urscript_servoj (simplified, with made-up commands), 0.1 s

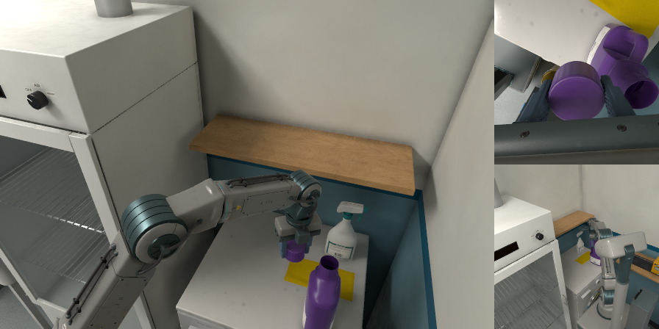R joints 43 33 5 74 -3 73 -71, 508 -371 1166, 0 0 -100, 55 -83 0, 57. Torso joints 604. Camera -84 -452 1885, 76 28 -59, 34 -94 -1
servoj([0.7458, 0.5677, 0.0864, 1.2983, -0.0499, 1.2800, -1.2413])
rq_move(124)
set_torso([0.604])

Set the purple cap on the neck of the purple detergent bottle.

servoj([0.7890, 0.5977, 0.1392, 1.2121, -0.0808, 1.3420, -1.4996])
rq_move(147)
